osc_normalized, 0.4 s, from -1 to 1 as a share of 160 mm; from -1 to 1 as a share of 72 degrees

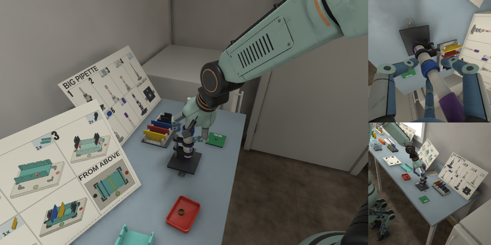R 370 -265 155, 35 -29 -89, 69 -57 45, 54, tips 0 -35 146, 31 17 146, -30 17 146. Camera 246 235 574, 22 -77 -61, -96 -28 1

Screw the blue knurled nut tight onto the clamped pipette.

[-0.002, -0.016, 0.000, 0.001, -0.008, 0.314, 0.24, 0.000, 0.000, 0.000, 0.000, 0.000, 0.000, 0.000, 0.000, 0.000]
